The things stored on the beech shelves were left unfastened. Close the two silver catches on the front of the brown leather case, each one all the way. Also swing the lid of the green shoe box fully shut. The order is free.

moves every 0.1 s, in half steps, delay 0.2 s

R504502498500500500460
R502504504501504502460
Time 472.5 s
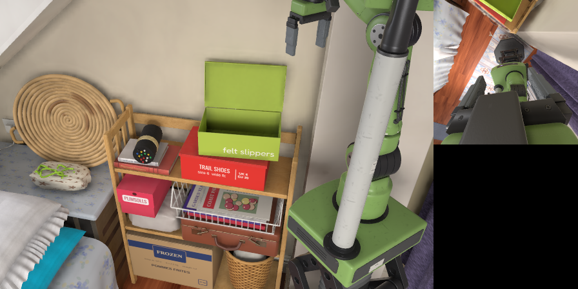C536 R558603507500600500586500551094e593574461

R500508511502508504460
R496514521504516505500
R493520534505526507500
R488524542506532508460
R488526547507534510468
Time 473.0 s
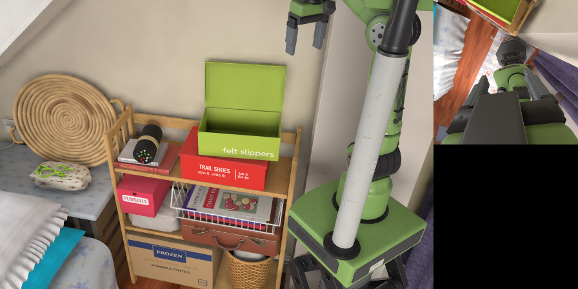C536 R557605511498600502590501543073e593574461

R488526547507534512500
R490526546509536511500
R490526546509536509500
R490526546507534510500
R489526549507534512500
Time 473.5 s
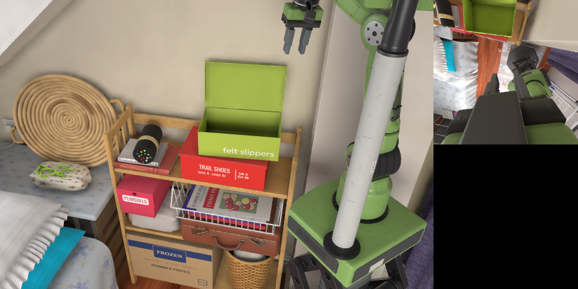C536 R553611522491599509599508515034e591575465

R491526548509536511500
R490526546509536511500
R489526544509536509500
R490526546507536510500
R490526546507534512500
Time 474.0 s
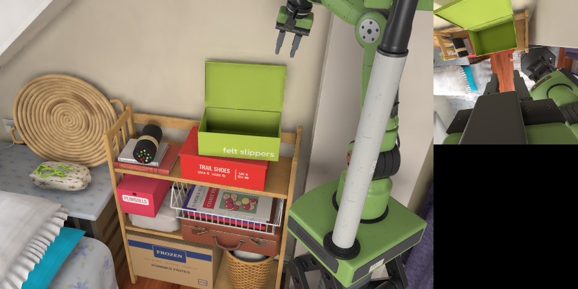C536 R549618536486597520597517483034e590576470

R492526547509534511500
R492526547509536509500
R490524546509536509500
R490526546509536511500
R492526545507534512500
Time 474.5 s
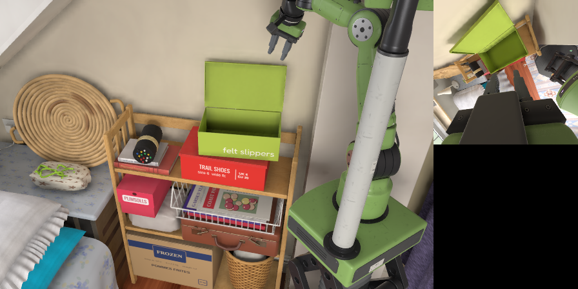C536 R546625550486594532582529451034e588578477

R492524547507534510500
R492524547509534509500
R490526546509536509500
R492526545507536512500
R492526545507534512500
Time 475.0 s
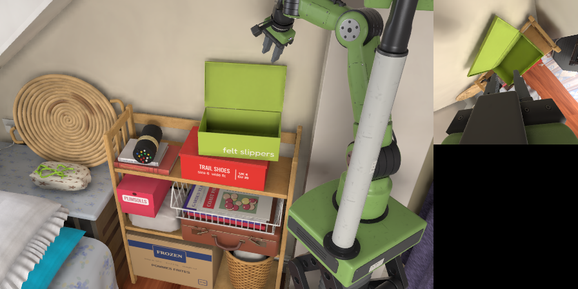C536 R542632563490590542559540429034e583581485

R494524546509534509500
R492524545509536509500
R492526545509536509500
R494526546509534509500
R493526544507534510500
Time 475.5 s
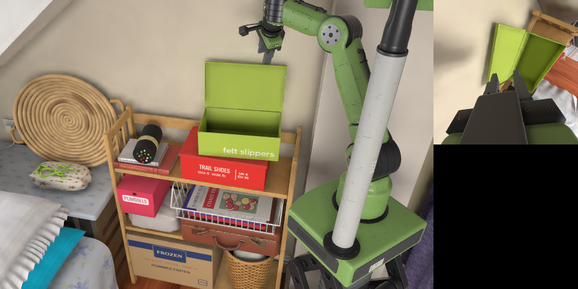C536 R539638576497586550528549418034e575588494

R493524544507534510500
R494524540509532509500
R495520533508528508500
R498516525505522507500
R499512518504514505500
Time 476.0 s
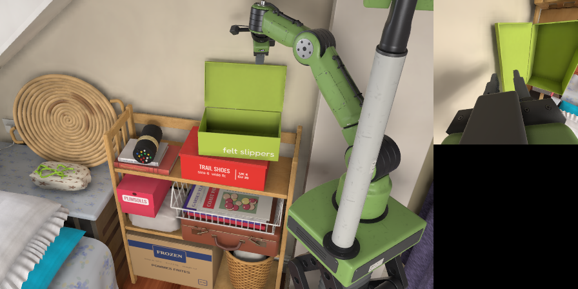C536 R537645589506583555497556417034e563600503

R502508510503508503500
R503504503
hold
hold
R504502498
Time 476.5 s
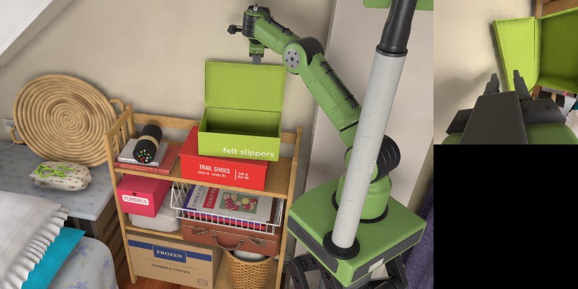C536 R536647592509582557487557419034e557608506

hold
R503508503
R504516509
R506528519
R507542530
R506546532
R503546527
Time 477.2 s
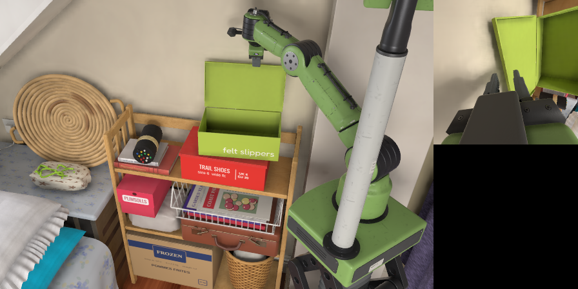C536 R536650595509582557487557419034e556610508

R505536515
R504526505
R504514494
R502506486
R500500476
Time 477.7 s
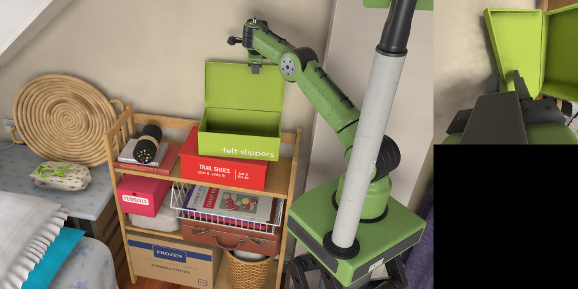C536 R536660601509582557487557419034e556617513

R499498463
R498500451
R495504439
R493512429504500498500
R489520422506500499500
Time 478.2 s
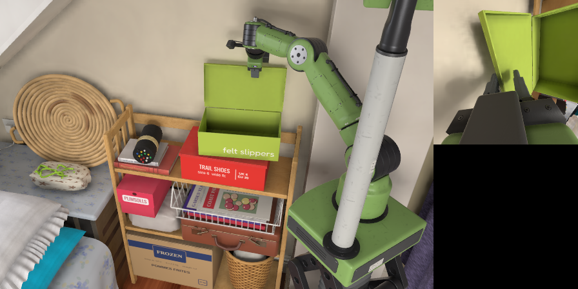C536 R535660592509582557487558419034e561608509

R490528419508500499500
R491536421510500498500
R491544425510500498500
R493552429510500498500e490498491
R494560437512500497500
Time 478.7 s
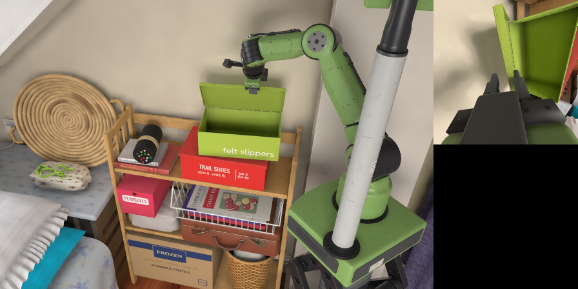C536 R532667571510576564488564424034e567597502

R495566443512500497500
R495570454510500498500
R497572464508500499500
R499568474506500499500
R502558484504500500500e462532499
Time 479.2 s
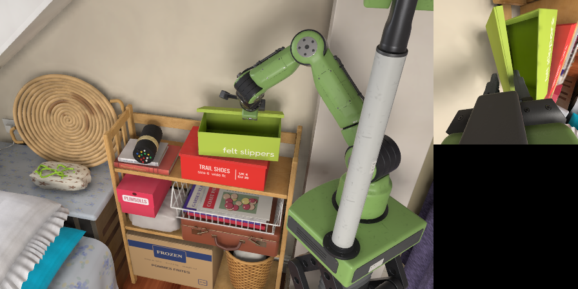C536 R529684557511569571490572432034e560600501

R502542486e470520491
R501526482
R499514472496500500500
R497508464489500500466
R494512457483498501500
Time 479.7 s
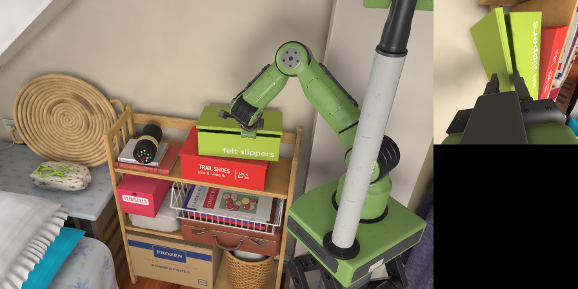C536 R529695552511567573490574434034e550608501

R492520453475494498500
R488530453470486496500
R485540456470482491500
R484548454471480489500
R483550453471478489500
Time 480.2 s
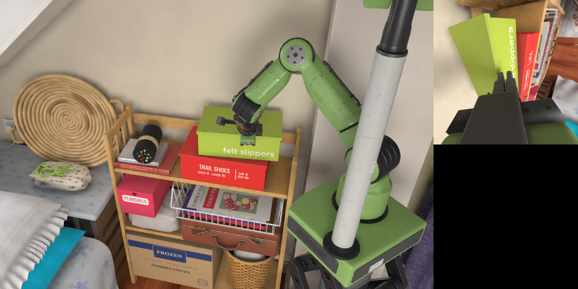C536 R526700541509579561495561421007e552606500

R484548454471478489500
R485546456474478490500
R486548464477476488500
R488552473482472488500
R489554481488468488500
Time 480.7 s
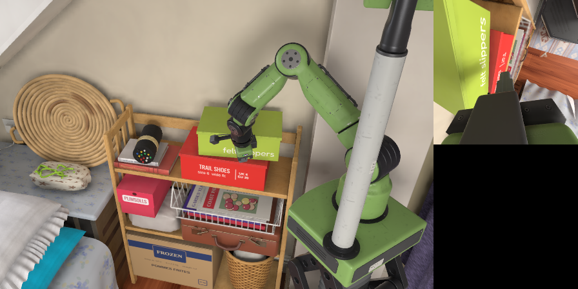C536 R521713528508592538521536409000e551611504

R489554490495466489500
R490556493497466488500
R491556495497466488500e479544507
R491556495497466488500
R491556495497466488500
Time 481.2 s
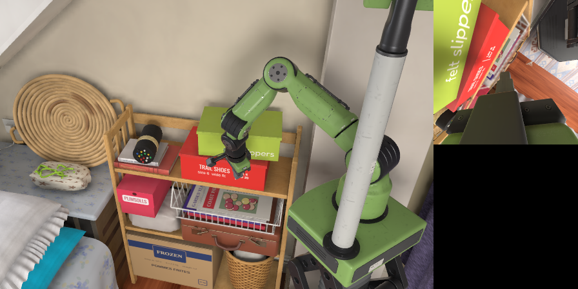C536 R518727524509594533548525416000e544621505

R490556493497464488500
R491556495496464491500
R490556493496466491500
R491556495497466488500
R490556493497466488500
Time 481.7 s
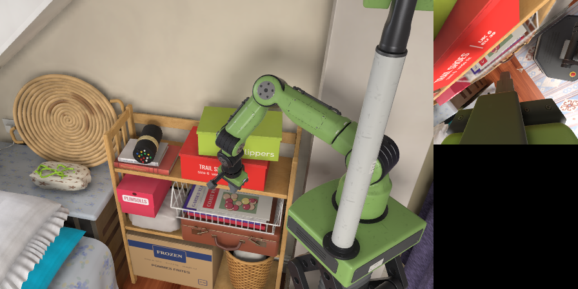C536 R515743523509594533578514439000e538634505

R491554495498466490500
R493548494498468490500
R494542496499474492500
R494534496498480495500
R497524497498486496500
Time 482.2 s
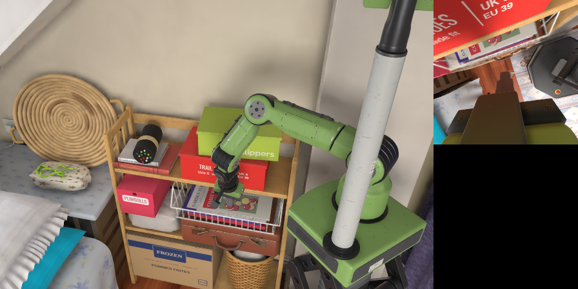C536 R511758521509594533594503465000e532646501

R499514498499490498500
R502508499
hold
R502502499500500500500
hold
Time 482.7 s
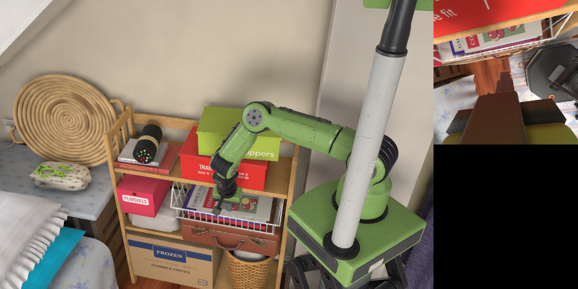C536 R510762521508594533597500475000e530651500

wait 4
R504500500
hold
hold
R502502499
R502506499
R502514499e500512500
R502524499e500524500
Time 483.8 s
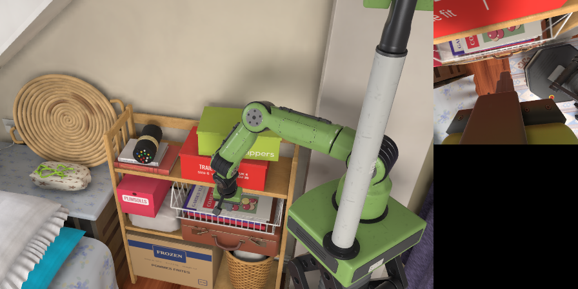C536 R511762521509594533597500475000e531651500

R502536499e502532499
R502544499e500540500
R502550499e500546500
R503546501e499542498
R504546498e500542500
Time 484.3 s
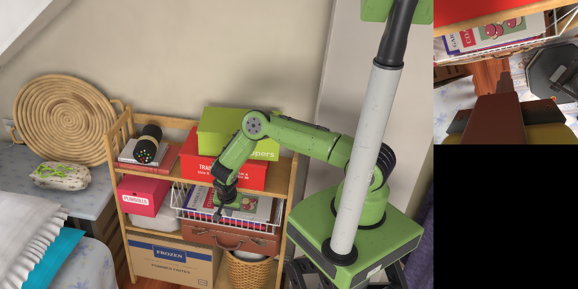C536 R511770521509594533597500475000e530660500

R502540499e500536500
R500532500e500528500
R502534499e502532499
R502540499e502536499
R502546499e500542500
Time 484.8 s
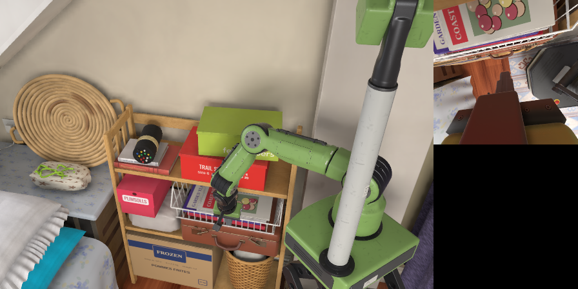C536 R511782521509594533597500475000e530671500

R502544499e502540499
R502544499e500540500
R503544501e500540500
R502544499e500540500
R502542499e500538500
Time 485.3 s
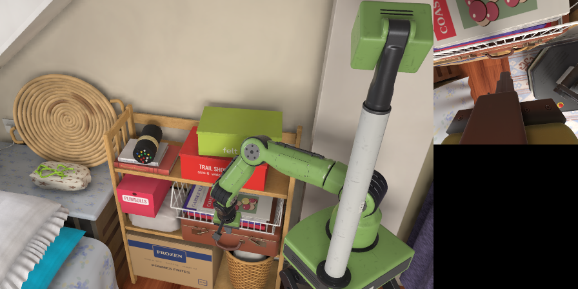C536 R511793521509594533597500475000e530683500

R502540499e502536499
R502538499e502534499
R502532499e503528501
R501520502e500516500
R501508502e500506500
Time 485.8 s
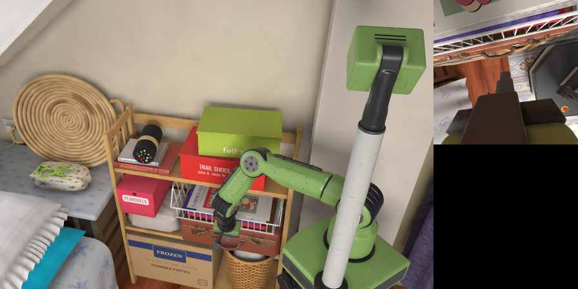C536 R511805521509594533597500475000e530694500

hold
hold
hold
hold
R513512505504500498500
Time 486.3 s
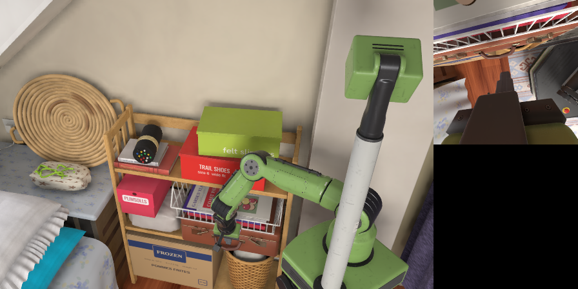C536 R511807521509594533597500475000e531696500

R529524511510500498500
R551540521516498497500
R565554528520498496500
R569562527522498495500
R560564522517498495500
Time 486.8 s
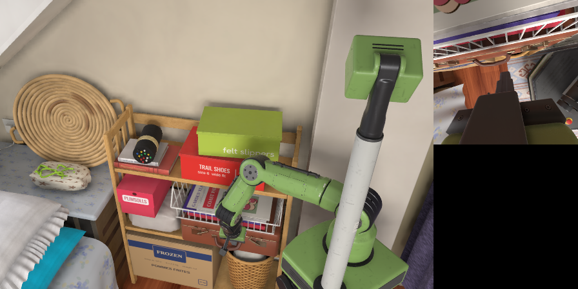C536 R519813525510590541597500475000e530701500

R546560515510498498500
R532552512506500499500
R522534514
R514518516
R508500514
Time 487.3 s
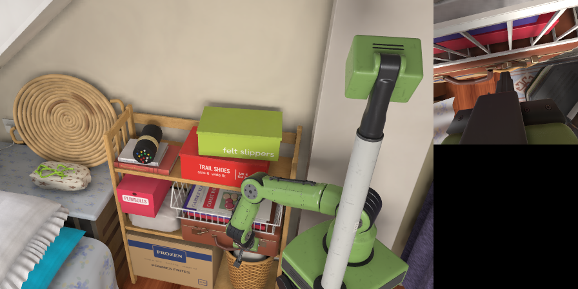C536 R531828530513585552597500476000e532718498

R505486507
R509478500
R516476497
R523478497
R526484495
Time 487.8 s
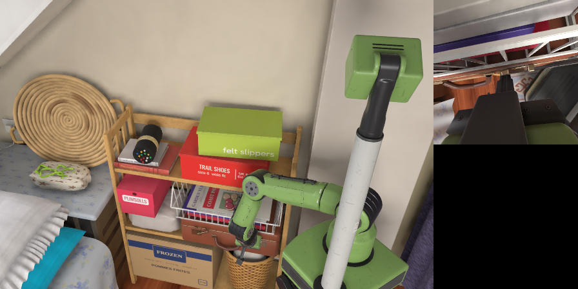C536 R533826532512585551597500476000e533717500

R524490496
R518494496
R509496496
R498496495500500500500
R479492492
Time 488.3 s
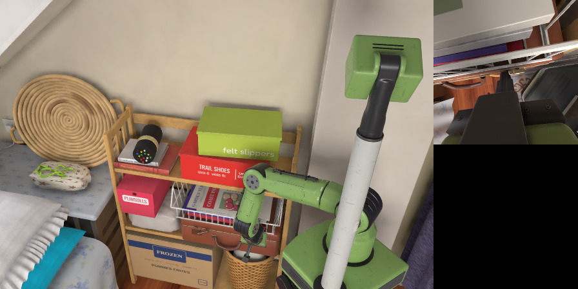C536 R538822531512585551597500476000e534712503

R455488492502500504500
R430492500503500512500
R407498508504500520500
R396502518506500528500
R390504523507500532500
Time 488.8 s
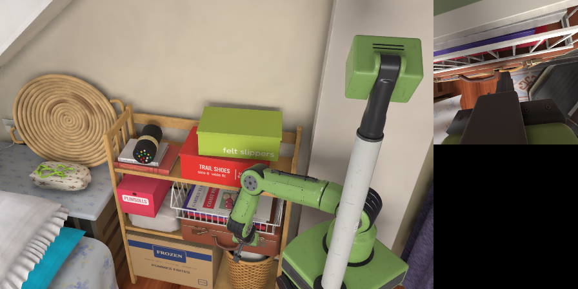C536 R526820531507585553597506476000e531710500

R388506528508500534500
R389508527508500534500
R405518522508498529500
R426528520505498522500
R452538519504500514500
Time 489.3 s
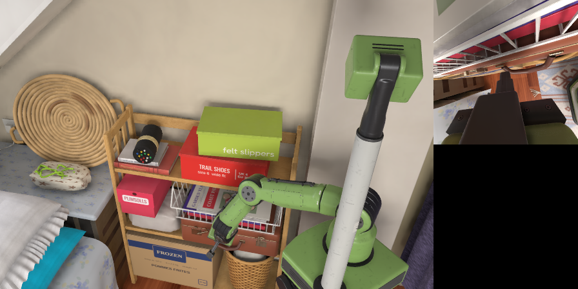C536 R497821537484580558591535477000e530717495

R473540518
R490532517
R499516518
R502498514
R500486509
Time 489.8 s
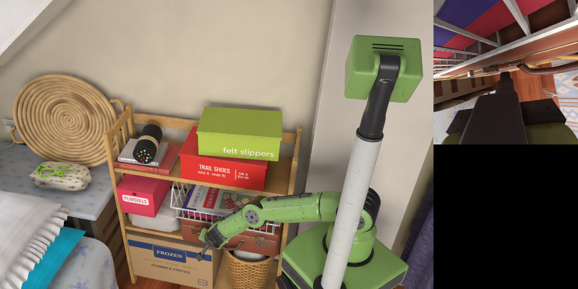C536 R487829541478577560588542478000e533734487

R492476506
R487472506
R485472506
R486474504
R486480504
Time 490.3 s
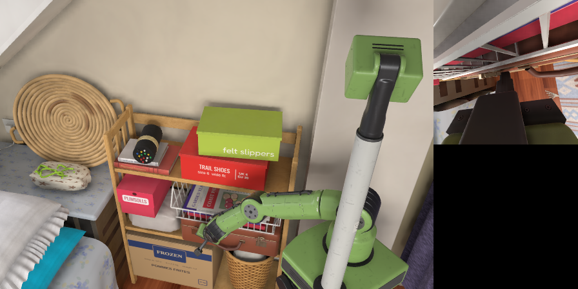C536 R485824544478577560588542478000e532731489

R486484504
R494492501
R500496496
R511498484498498501500
R520494471496498502540
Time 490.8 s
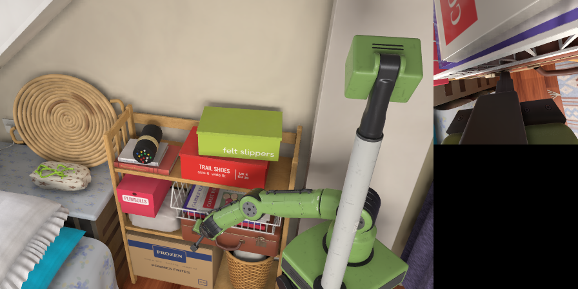C536 R482820545478577560588542478000e530728489

R521482458491496504540
R514470448485492505540
R503460448480490504540
R494458452478490505540
R493466464480492504540
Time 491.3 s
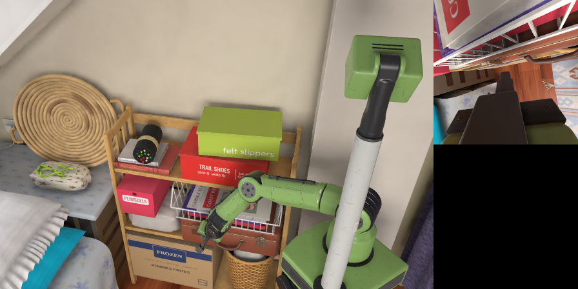C536 R486815534473581552588543479000e529714495

R496476476486494502540
R498488486492496501540
R499494494496498502540
R501498497498500501529
hold
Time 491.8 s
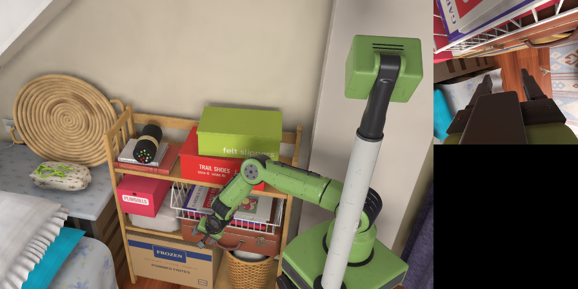C536 R484808527468586540588542479072e531701501

R502502499
hold
hold
hold
hold
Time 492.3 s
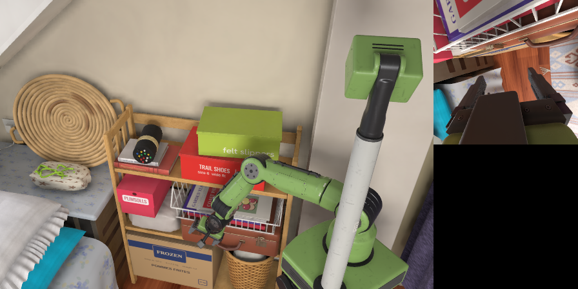C536 R484807527468586539588542478094e531701501

hold
hold
hold
hold
hold
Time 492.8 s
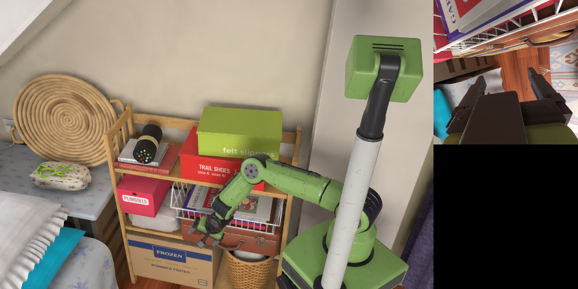C536 R484808527468586539588542478094e531701501

done
